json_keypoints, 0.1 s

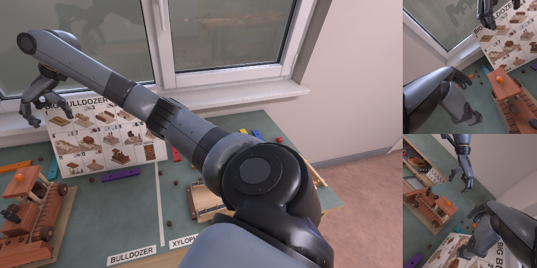R 727 -218 289, 1 0 -100, 57 82 1, 72, tips 17 3 124, 28 91 125, 6 91 124, -13 40 67. L 747 26 233, -1 0 -100, -82 57 1, 69, tips 16 -4 123, 27 -89 124, 6 -90 125, -13 -40 67. Base. Head -58 42. Camera 95 -71 638, 39 -63 -67, -85 -53 0
{"right": {"points": [726.0, -218.5, 409.2, 701.2, -255.9, 288.8, 753.1, -180.4, 289.6], "thumb": [16.8, 2.8, 123.7], "index": [27.6, 90.8, 124.8], "middle": [5.6, 91.0, 124.4], "ring": [-13.1, 40.3, 66.7]}, "left": {"points": [748.6, 26.3, 352.6, 710.6, 51.1, 232.9, 784.0, 0.7, 232.3], "thumb": [16.3, -4.1, 123.4], "index": [27.5, -89.4, 124.2], "middle": [5.6, -89.9, 124.6], "ring": [-13.1, -40.1, 66.7]}, "base": [0.0, 0.0, 0.000], "head": [-1.011, 0.732]}

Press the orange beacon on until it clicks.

{"right": {"points": [725.9, -218.8, 409.1, 701.0, -256.4, 288.7, 753.1, -180.6, 289.4], "thumb": [16.9, 2.5, 123.6], "index": [27.2, 91.0, 124.8], "middle": [5.6, 91.2, 124.4], "ring": [-13.2, 40.1, 66.5]}, "left": {"points": [760.5, 66.4, 344.1, 727.1, 96.4, 224.2, 791.8, 34.8, 224.0], "thumb": [16.4, -4.6, 123.3], "index": [27.9, -89.5, 124.2], "middle": [5.6, -89.7, 124.5], "ring": [-13.1, -40.1, 66.8]}, "base": [0.0, -0.2, 0.000]}
